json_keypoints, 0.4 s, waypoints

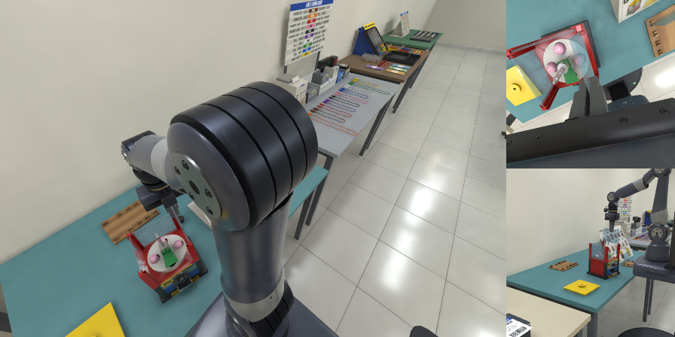R 384 -9 1066, 1 0 -100, -21 -98 0, 3. Base. Camera -6 92 1560, 47 -54 -70, -75 -66 0
{"arm": {"points": [383.5, -8.7, 1185.9, 386.7, 2.2, 1065.9, 381.8, -20.2, 1065.9]}, "base": [0.0, 0.0, 0.000]}

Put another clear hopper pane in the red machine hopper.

{"arm": {"points": [383.5, -8.2, 1143.2, 386.3, 1.2, 1023.2, 382.0, -18.3, 1023.2]}, "base": [0.1, -0.1, 0.000]}
